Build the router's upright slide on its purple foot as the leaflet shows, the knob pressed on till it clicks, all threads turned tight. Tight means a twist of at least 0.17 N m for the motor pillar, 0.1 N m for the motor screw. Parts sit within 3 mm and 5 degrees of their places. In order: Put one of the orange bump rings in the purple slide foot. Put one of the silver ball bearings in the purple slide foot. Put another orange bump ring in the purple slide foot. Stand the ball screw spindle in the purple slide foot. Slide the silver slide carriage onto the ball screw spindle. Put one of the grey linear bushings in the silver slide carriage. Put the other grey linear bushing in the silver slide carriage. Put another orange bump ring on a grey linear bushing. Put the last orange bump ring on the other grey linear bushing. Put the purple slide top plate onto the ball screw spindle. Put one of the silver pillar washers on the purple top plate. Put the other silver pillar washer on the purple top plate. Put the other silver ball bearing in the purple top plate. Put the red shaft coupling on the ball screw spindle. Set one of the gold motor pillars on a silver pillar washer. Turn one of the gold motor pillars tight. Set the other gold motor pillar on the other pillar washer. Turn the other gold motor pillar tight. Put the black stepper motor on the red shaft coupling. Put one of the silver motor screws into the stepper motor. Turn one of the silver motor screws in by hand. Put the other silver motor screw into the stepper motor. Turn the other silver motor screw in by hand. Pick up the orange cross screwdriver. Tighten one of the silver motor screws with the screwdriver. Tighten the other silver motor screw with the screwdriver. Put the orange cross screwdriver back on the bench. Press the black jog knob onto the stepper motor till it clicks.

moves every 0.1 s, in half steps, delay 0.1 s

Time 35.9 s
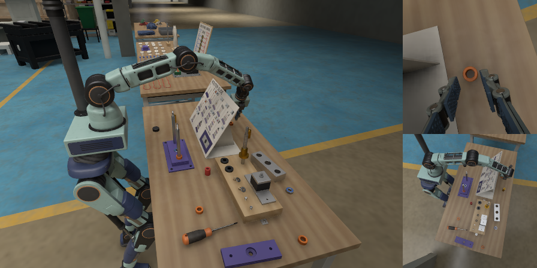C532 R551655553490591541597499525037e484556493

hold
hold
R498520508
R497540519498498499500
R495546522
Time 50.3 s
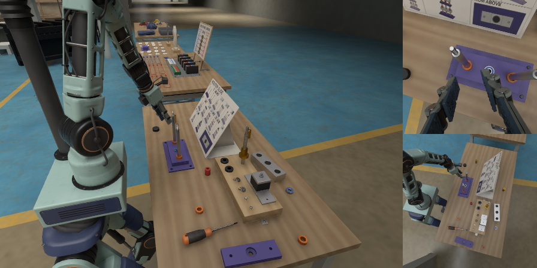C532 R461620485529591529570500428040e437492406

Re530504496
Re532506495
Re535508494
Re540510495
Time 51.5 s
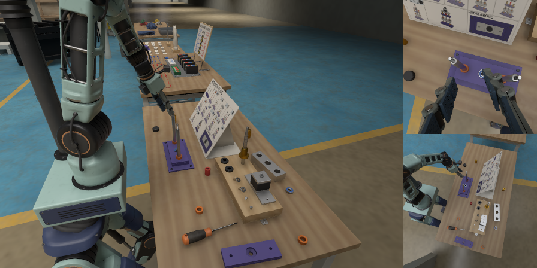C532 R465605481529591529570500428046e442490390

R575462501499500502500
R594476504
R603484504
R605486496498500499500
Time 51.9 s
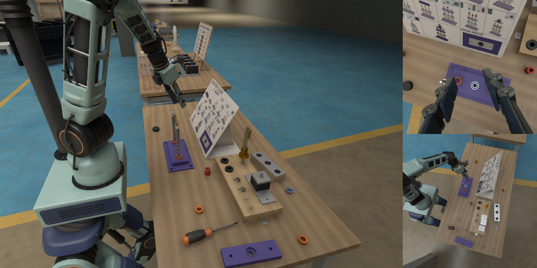C532 R481597481527592528570501429046e450492384

R609486485e561526481
R602488472498502499500
R598488459500502500500
R590486445500500500500
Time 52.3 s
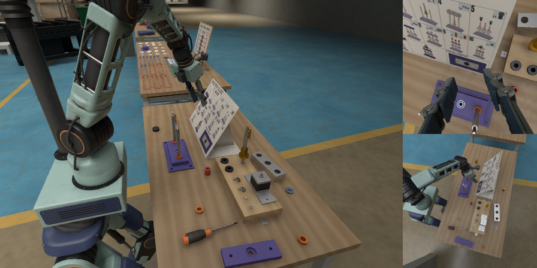C532 R503594477527593527570500428046e463497380

R582486431e521518445
R573488422498500499500e512516441
R563494419e506516444
R561508424497502501500e508518449
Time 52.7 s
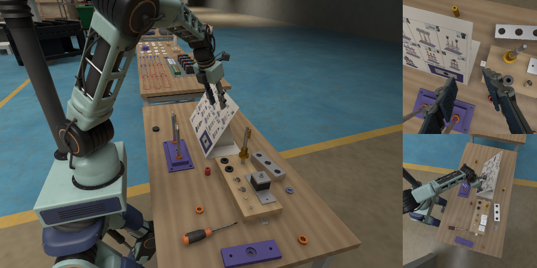C532 R521591463526593526570500429046e468501368

R558526432e518522460
R556546449
R554564464
R548580483
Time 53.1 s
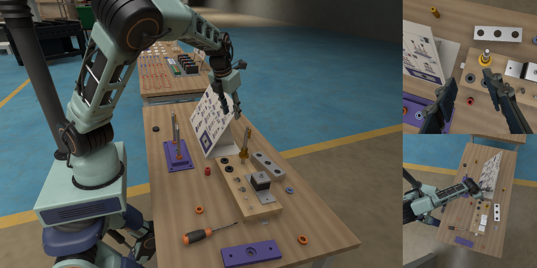C532 R534597448526593525570500428046e472506359

R543594496e557540513
R539598508499500502500
R533594514
R524576515
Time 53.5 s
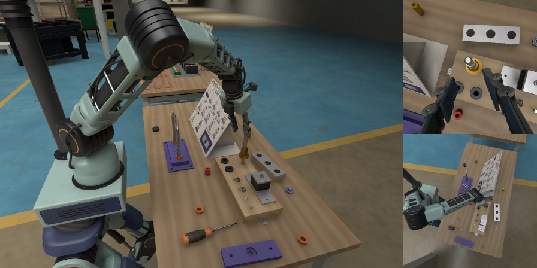C532 R544616446525594525570501428046e484515361

R513552514499500497500
R505524507
hold
hold
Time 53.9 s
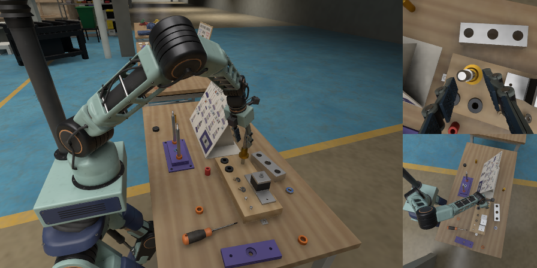C532 R548628449525594524570500428046e491521366

hold
R503516502
R508532502e517520507
R510540506e522526510
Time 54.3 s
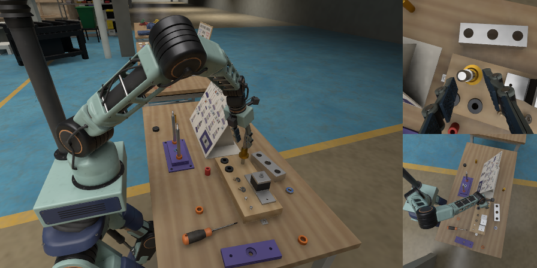C532 R548629449525594524570500428046e491521367

R510538508499502502500e522524514
R507532508
R508524507
hold
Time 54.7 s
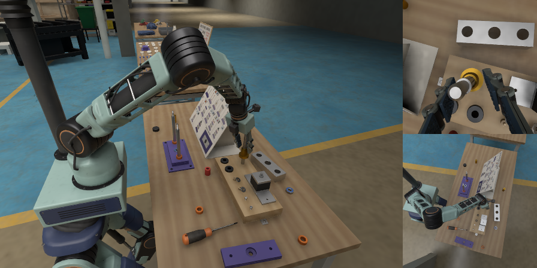C532 R550637450525594523569500428046e495526369

R502502501
R500500500
R500500500501500498469
hold
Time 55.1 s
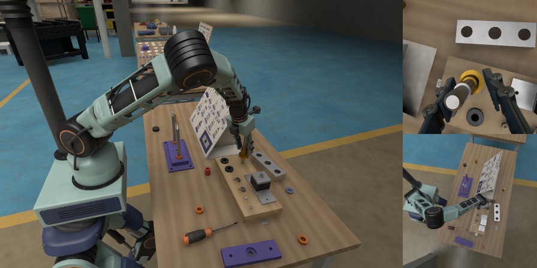C532 R550639451525594523569500428046e496527370

hold
hold
hold
hold
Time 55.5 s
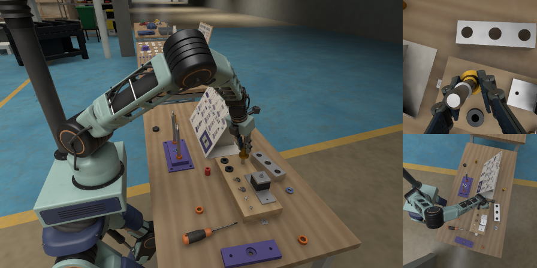C532 R550639451525594524569500428027e496526370

hold
hold
R500482500
R498460499
R494440503
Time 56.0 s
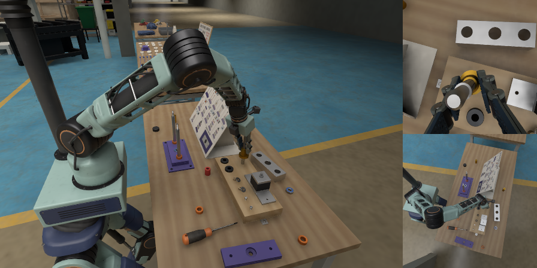C532 R550638450525594524569500428027e496526370

R482432508500502500500e474470493
R459436516500504500500
R437444522500506500500
R419456531500506500500
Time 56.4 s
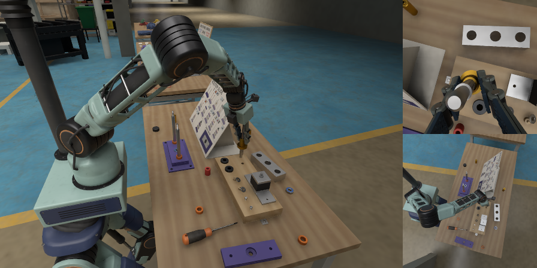C532 R546625452525594523568500427027e490519368

R410468535500508500500e455452532
R403478538500508500500
R403486535500510500500
R402492537500510500500
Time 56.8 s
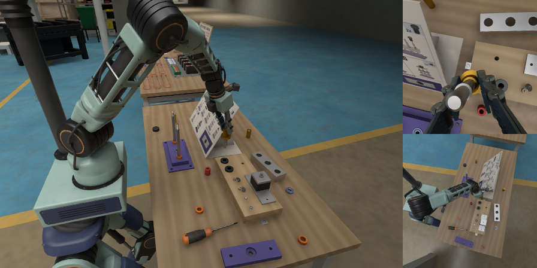C532 R527618460527594522564499423027e479508375

R402494537499510502500e457470545
R403498535499508502500e462478543
R403502535502508501500e463482546
R402506537502510501500
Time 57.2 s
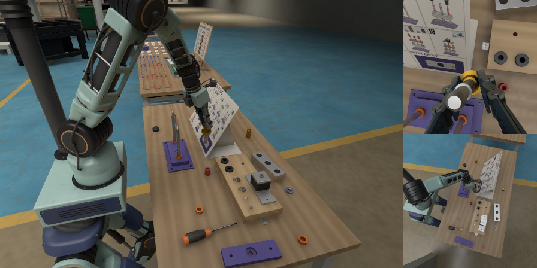C532 R506617468529594519558499418027e469500385

R404512536500510500500
R411522533500508500500
R415530530502506501500
R428538526502506501500e507516554
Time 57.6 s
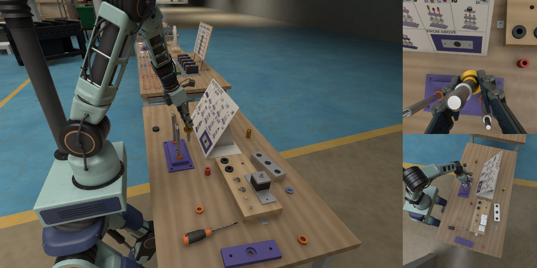C532 R486621476531594518552499415027e462498397

R448542519
R469544510501502503500
R482540504501502503500
R493524501500502500500
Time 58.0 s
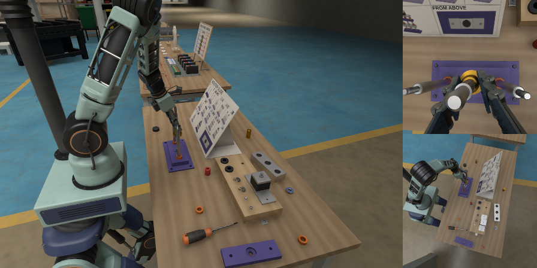C532 R474630481531593517549500413027e464502409

R497506501
hold
hold
hold
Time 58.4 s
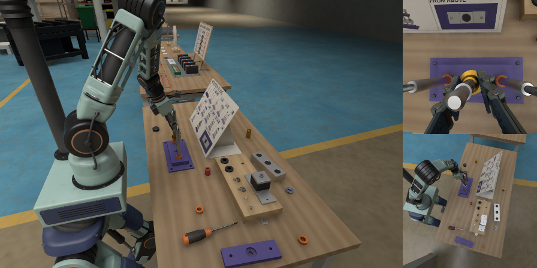C532 R473634481531594517548500412027e466504412

hold
R501506498
R501516498499500502500
R498522499
R498518499
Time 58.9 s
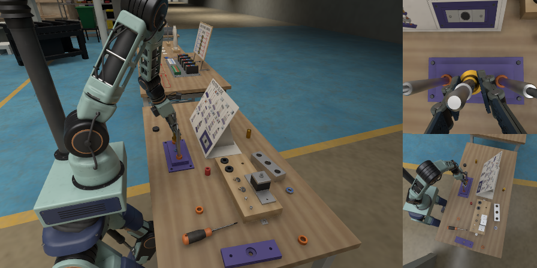C532 R473636481530594517548500412027e467505413

R498518499
R498518499
R498510499
hold
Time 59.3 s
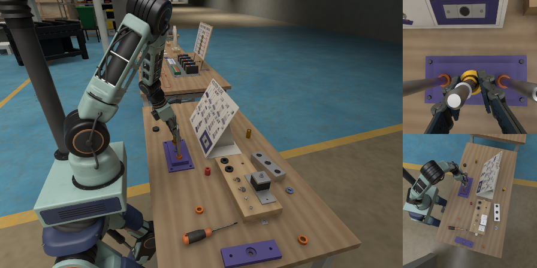C532 R473641481530594517548500413027e469507416

hold
R500502500499500502512
hold
R500502500500500500500
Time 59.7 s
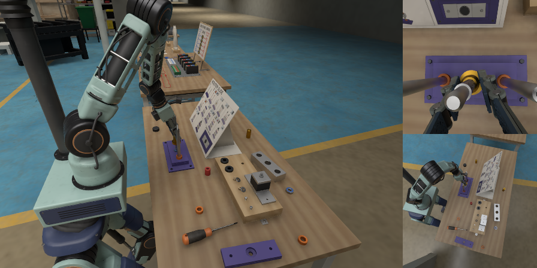C532 R473641481530594517548500413034e469507416

hold
hold
hold
R495478497
R489456491497496501500
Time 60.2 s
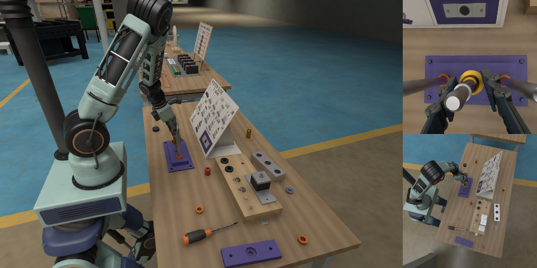C532 R473641481530594517549500413039e469508416

R484434487496492500500e471464450
R483424486496488500500e465462439
R486422483493486501500
R490426481493484501500
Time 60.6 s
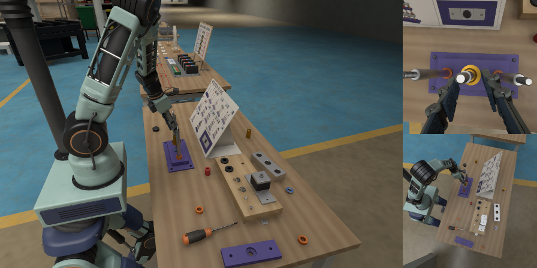C532 R470628479529594516553498415039e462500407

R499430481493484501500
R506432481492484502500e473480442
R520436481492482502500e488488443
R533444477492482502535e505496446
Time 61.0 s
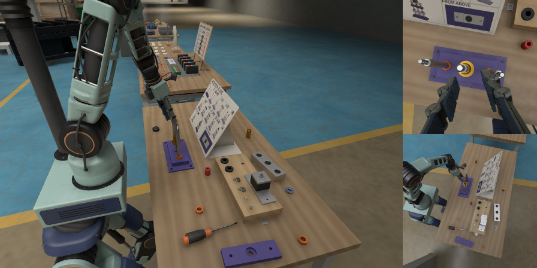C532 R469614475527595515562495421039e454494394

R552458476492480502500e528508449
R569470474490476501500e549520454
R587488475490474501500e566530463
R598504476490470501500e577538469
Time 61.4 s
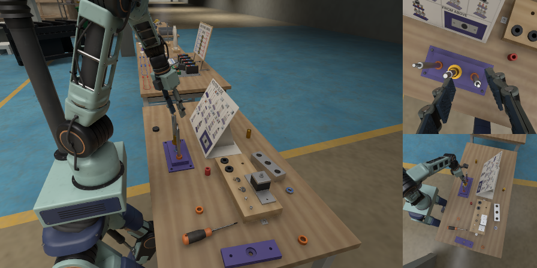C532 R479603470523596513574492434059e458495382

R603520479489468503500e582546479
R604530482487466502500e583554487
R600536485488466500500e578560491
R599540486490466501500
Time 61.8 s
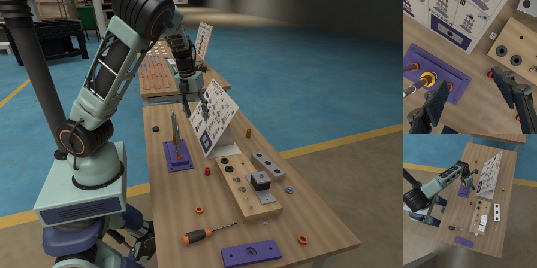C532 R501606465517598510588489454074e476505377

R599544486492464502500
R599548486492464502500
R598548488492464502500e560570503
R598548488492464502500e557574509
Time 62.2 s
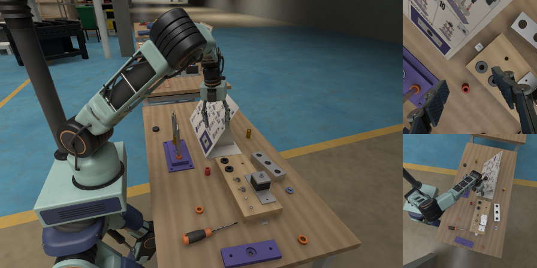C532 R522616461512599507597490480074e492520376

R601552487492464502500e551574512
R598552488494466503500e545572518
R600552489494468503500e540574522
R597552490496470503500e535574528
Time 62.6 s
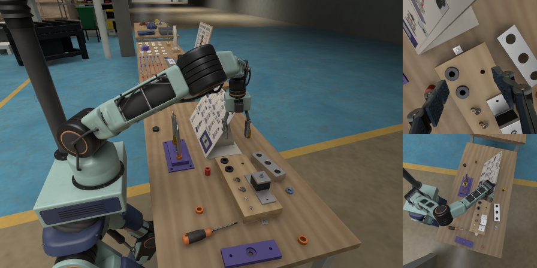C532 R544627458506600504600494507074e503537379

R597554490497470501500e529572534
R597554490497472501500e524572543
R596558492497476501500e522578556
R589560492497480501500e514582561
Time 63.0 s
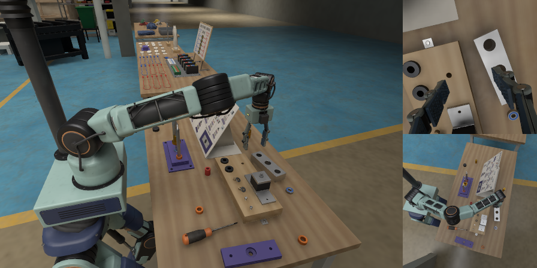C532 R564639455501600502595498530074e510553387

R567554494498484499500
R544546495498488499500
R523524499
hold
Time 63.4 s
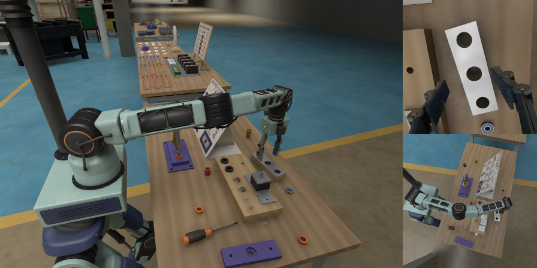C532 R579651453498600500591501542074e512569399

hold
hold
hold
hold
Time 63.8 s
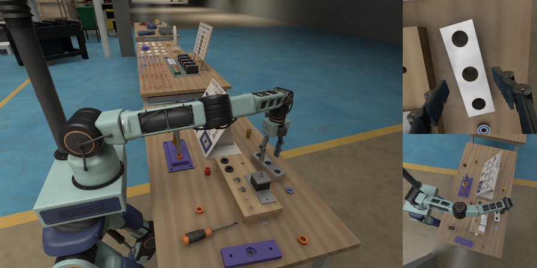C532 R580652453499600500591501542074e512570400

R501524503501500498500
R501546503
R499552502
R501538503
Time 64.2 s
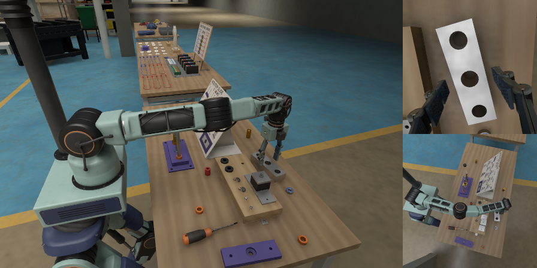C532 R580658453500600500591500542074e512572400

R500524500
hold
hold
R500498500500500500469
hold
